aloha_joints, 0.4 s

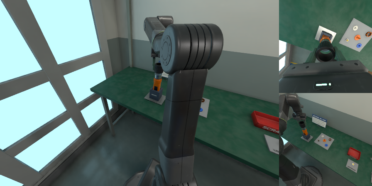R joints -40 26 53 0 101 -168, 488 274 242, 0 0 -100, 47 -88 0, 56. Torso joints 256. Base. Camera -96 48 512, 67 43 -60, 54 -84 0
[-0.698, 0.445, 0.933, -0.001, 1.762, -2.939, 0.51, 0.256, 0.000, 0.000, 0.000]

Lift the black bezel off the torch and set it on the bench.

[-0.736, 0.525, 0.787, -0.002, 1.829, -2.915, 0.41, 0.256, 0.000, 0.000, 0.000]
